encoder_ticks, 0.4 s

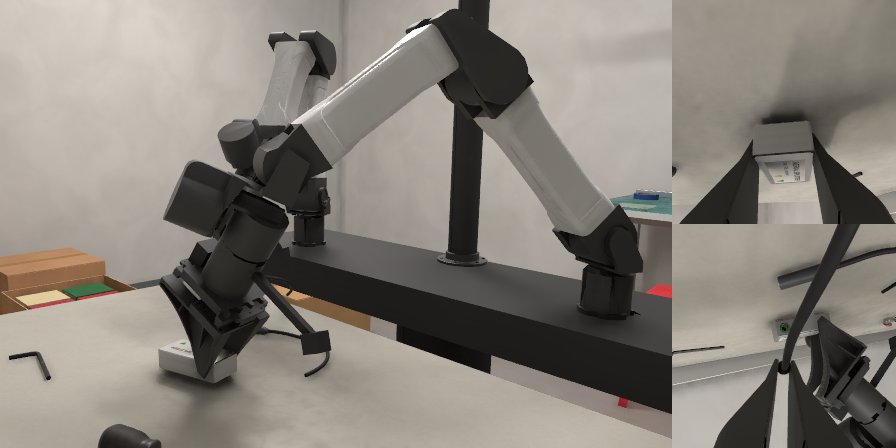R joints 27 -4 151 -24 84 18, 370 -107 883, 69 47 -55, -35 88 31, 9. L joints 27 43 84 29 65 -41, 486 32 823, 15 -54 -83, 96 27 -1, 41. Camera 844 609 1100, -68 -72 -16, -73 69 1
2357,1999,3767,1780,3006,2251,9,2356,2533,3006,2373,2792,1577,41

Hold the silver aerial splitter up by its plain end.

2348,2044,3733,1766,2997,2250,0,2408,2459,3019,2398,2832,1659,31
